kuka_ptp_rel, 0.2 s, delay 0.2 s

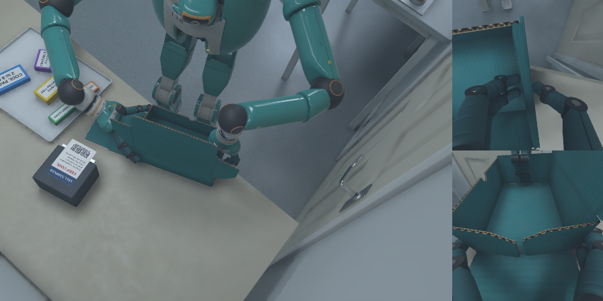R joints 56 37 -45 79 110 -59 22, 501 8 876, -6 86 -50, 100 7 0, 126, tips 0 -92 134, 12 79 143, -12 76 145. L joints 64 54 -45 98 73 -100 -48, 485 237 890, 1 3 -100, 15 99 3, 16, tips 0 15 145, 12 -18 145, -12 -17 145. Torso joints 473. Base. Camera 992 248 1963, -45 0 -89, -34 93 17

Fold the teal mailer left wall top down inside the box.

R: GRIP(125.8)
L: PTP_REL {A1 5.94, A2 0.45, A3 -9.13, A4 3.26, A5 -3.02, A6 -0.23, A7 0.30}
L: GRIP(67.1)
L: SET_thumb({thumb_x 0.0, thumb_y -3.0, thumb_z 1.5})
L: SET_index({index_x 0.0, index_y -8.6, index_z -1.1})
L: SET_middle({middle_x 0.0, middle_y 1.2, middle_z 0.0})
